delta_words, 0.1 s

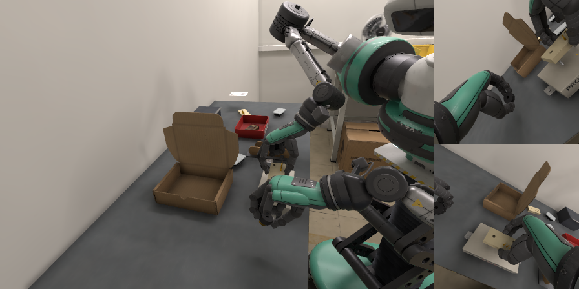R 128 384 522, -8 97 -21, -94 -1 34, 34, tips 16 22 124, 24 71 125, 7 72 125, -10 43 56, -22 42 51. L 70 379 354, -47 88 3, 76 42 -50, 22, tips 16 -27 124, 24 -64 125, 6 -64 126, -10 -43 56, -22 -42 51. Base. Camera 463, -4 49 87, 100 9 0

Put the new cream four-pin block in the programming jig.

R down 5 close 15t503528491i498484496m499488496r500499500l501499500 L right 0 close 15t502482495i499510497m500507497r500500500l501501501 B500500500
